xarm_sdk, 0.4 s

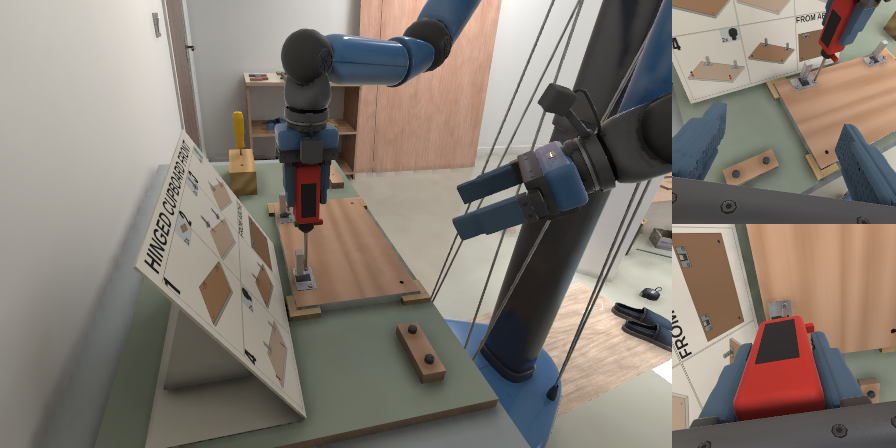R 602 25 196, 0 -1 -100, -99 11 0, 46. L 460 260 267, 62 -53 -57, -65 -76 0, 94. Base. Camera 790 597 483, -35 -80 -49, -93 37 4
right.set_servo_cartesian([602.0, 25.4, 195.7, 179.9, -0.8, -96.3])
right.set_gripper_position(418)
left.set_servo_cartesian([460.4, 259.9, 267.2, -179.9, -55.1, -40.4])
left.set_gripper_position(850)
base.move(0.0, 0.0, 0.0)

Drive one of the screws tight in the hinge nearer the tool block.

right.set_servo_cartesian([600.1, 24.7, 211.1, 179.9, -0.8, -95.8])
right.set_gripper_position(329)
left.set_servo_cartesian([461.7, 260.0, 266.7, -180.0, -55.0, -40.4])
